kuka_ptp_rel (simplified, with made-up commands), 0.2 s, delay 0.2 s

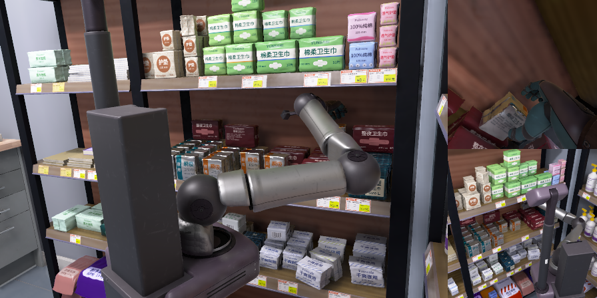R joints 40 84 109 92 -138 57 39, 732 82 1067, 61 -7 -79, 76 32 56, 79, tips 15 0 124, 21 94 125, 4 94 125, -13 94 121, -28 95 107. Torso joints 608. Base. Camera -391 -607 1330, 64 73 -25, 74 -67 -7

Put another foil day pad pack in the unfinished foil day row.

PTP_REL {A1 -1.00, A2 -0.83, A3 -0.61, A4 -2.40, A5 3.50, A6 -0.14, A7 -2.98}
GRIP(69.7)
SET_thumb({thumb_x -0.1, thumb_y 4.9, thumb_z 0.0})
SET_index({index_x 0.0, index_y -6.2, index_z 0.0})
SET_middle({middle_x 0.0, middle_y -5.2, middle_z 0.0})
SET_ring({ring_x 0.0, ring_y -6.2, ring_z 0.0})
SET_little({little_x 0.0, little_y -4.0, little_z 1.9})
